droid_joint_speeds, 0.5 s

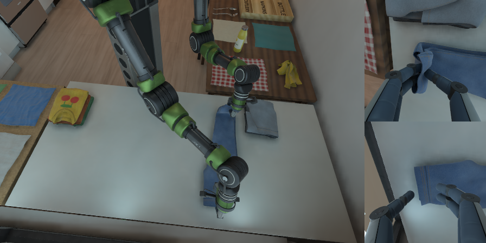R joints 7 32 62 -28 -69 -128, 691 -337 72, -2 5 -100, -58 81 5, 44, tips 0 -31 145, 12 30 147, -12 30 147. L joints -22 10 100 13 -87 150, 495 44 91, -14 20 -97, 57 -78 -24, 0, tips 0 6 142, 12 -7 145, -12 -8 146. Torso joints 647. Base. Camera 609 -499 838, -29 38 -88, 76 65 3

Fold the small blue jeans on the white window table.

[0.00, 0.00, 0.00, 0.00, 0.00, 0.00, 0.65, 0.000, 0.000, 0.000, 0.000, 0.000, 0.000, 0.000, 0.000, 0.000, -0.10, 0.20, -0.29, -0.14, -0.08, 0.08, 1.00, 0.000, 0.000, 0.000, 0.000, 0.000, 0.000, 0.000, 0.000, 0.000, 0.000, 0.000, 0.000, 0.000]
